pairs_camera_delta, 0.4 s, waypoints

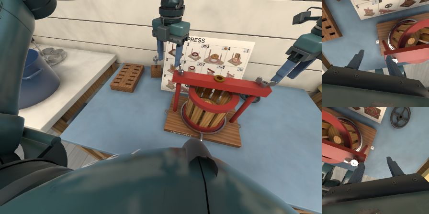R 393 -96 373, -1 63 78, 94 -27 22, 64. L 30 -176 439, 0 65 76, 78 48 -41, 64. Base. Head 14 51. Camera 1220, 0 -63 -77

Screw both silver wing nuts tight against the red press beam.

R: position x=-51 y=+14 z=-11 rotation rx=-0.2 ry=+0.0 rz=-0.2 | L: position x=+41 y=+28 z=-23 rotation rx=+0.3 ry=+0.0 rz=+0.0 grip=+1 | base forward=+0 left=+0 turn_left=+0.0 | head pan=-0.1 tilt=+0.0
